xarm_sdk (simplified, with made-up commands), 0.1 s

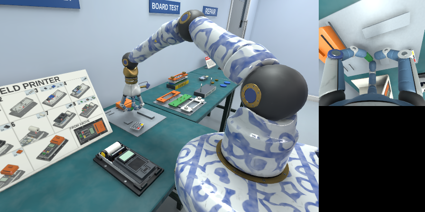R 567 -295 45, 1 -1 -100, -44 90 -1, 22, tips 0 -22 133, 13 7 130, -16 11 133. Base. Camera 149 385 469, 33 -83 -45, -93 -38 2
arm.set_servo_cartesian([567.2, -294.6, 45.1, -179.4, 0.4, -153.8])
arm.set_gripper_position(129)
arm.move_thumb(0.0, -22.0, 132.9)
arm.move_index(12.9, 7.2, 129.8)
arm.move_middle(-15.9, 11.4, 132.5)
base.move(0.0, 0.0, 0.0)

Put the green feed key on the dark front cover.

arm.set_servo_cartesian([534.8, -248.8, 48.8, -179.9, -0.1, -130.3])
arm.set_gripper_position(42)
arm.move_thumb(0.0, -19.1, 130.8)
arm.move_index(13.0, 6.9, 130.4)
arm.move_middle(-13.9, 5.4, 129.5)
base.move(0.1, 0.1, 0.0)
